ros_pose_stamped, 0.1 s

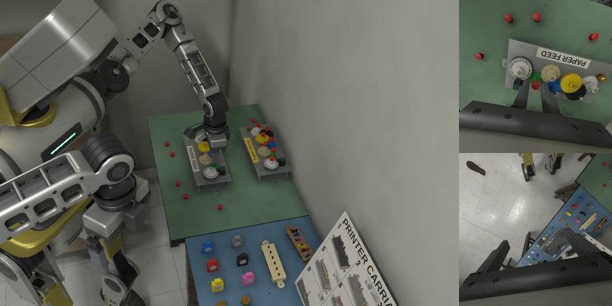R 379 -139 436, 0 0 -100, 0 100 0, 110. L 248 437 82, 0 1 -100, -67 74 1, 24. Base. Camera 733 -484 1129, -30 64 -70, 88 47 5
right_pose: {position: {x: 0.3790, y: -0.1393, z: 0.4365}, orientation: {x: 0.000, y: -1.000, z: 0.000, w: 0.000}}
right_gripper: {position: 0.1100}
left_pose: {position: {x: 0.2481, y: 0.4369, z: 0.0821}, orientation: {x: -0.360, y: 0.933, z: 0.003, w: 0.001}}
left_gripper: {position: 0.0240}
base: {forward: 0.0000, left: 0.0000, turn_left: 0.000}

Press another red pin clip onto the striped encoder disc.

right_pose: {position: {x: 0.3789, y: -0.1396, z: 0.4365}, orientation: {x: 0.000, y: -1.000, z: 0.000, w: 0.000}}
left_pose: {position: {x: 0.2506, y: 0.4336, z: 0.1071}, orientation: {x: -0.360, y: 0.933, z: 0.003, w: 0.001}}
base: {forward: -0.0002, left: 0.0000, turn_left: 0.000}
